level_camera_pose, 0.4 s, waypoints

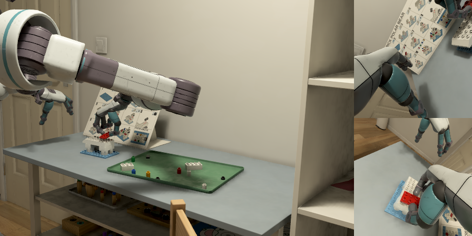R -291 481 1930, 0 100 0, -85 0 52, 13, tips 24 34 134, 26 80 135, 9 55 79. L -540 425 2050, -11 88 47, -75 24 -62, 119, tips 22 14 152, 30 -130 154, 6 -130 154. Camera 567, 1 20 98, 100 -3 0
R427620733500600500415500552013t500500500i500500500m500500500 L365606762489588547425524438119t500500500i500500500m500500500

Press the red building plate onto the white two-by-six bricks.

R427622733502600498415503553000t501509497i501491496
